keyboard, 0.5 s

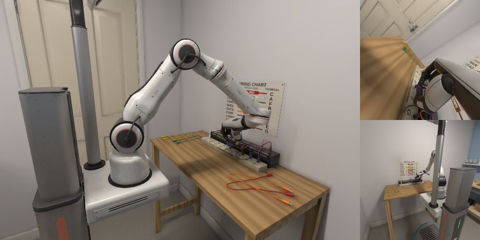R 290 359 937, 11 91 40, -50 -30 82, 0, tips 25 52 154, 27 79 156, 9 64 89, -15 61 80, -31 59 72. Base. Camera 472, 0 24 97, 100 -1 0

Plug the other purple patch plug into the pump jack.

> d87 r29 w26 i5 e13 l27
